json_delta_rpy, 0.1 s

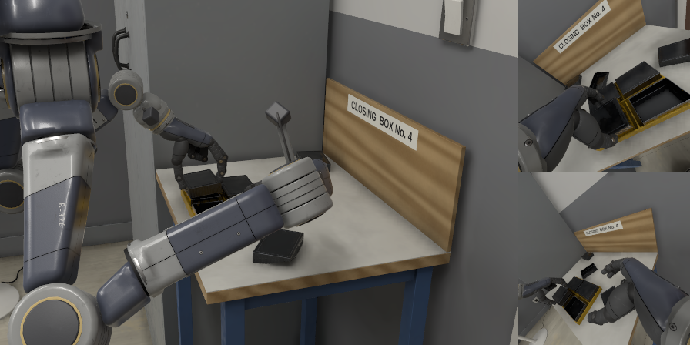R 403 -221 161, -8 89 -45, 100 9 0, 82, tips 15 -2 124, 24 95 126, 6 95 125, -10 40 66, -21 39 60. L 401 88 58, 10 -9 -99, -98 19 -11, 62, tips 16 -7 125, 24 -85 126, 7 -85 126, -10 -43 56, -22 -42 51. Base. Camera -38 -952 514, 45 81 -37, 88 -48 1

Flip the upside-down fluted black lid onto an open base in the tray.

{"left": {"position": {"x": 0.6, "y": -0.8, "z": -2.4}, "rotation": {"roll": 1.1, "pitch": 1.2, "yaw": 0.5}, "grip": 0.50}}
